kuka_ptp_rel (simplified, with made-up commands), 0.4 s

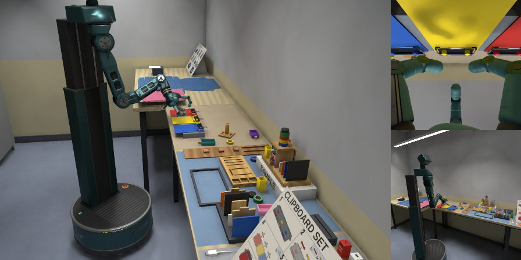R joints -65 7 109 -41 -101 -39, 365 362 896, 53 54 -66, -39 84 38, 47, tips 0 -32 137, 27 16 136, -27 16 136. Torso joints 691. Base. Camera 1489 -1101 1569, -54 74 -40, 81 59 1

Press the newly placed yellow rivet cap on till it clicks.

PTP_REL {A1 -3.16, A2 -4.98, A3 11.45, A4 -3.75, A5 -0.64, A6 1.36}
GRIP(46.4)
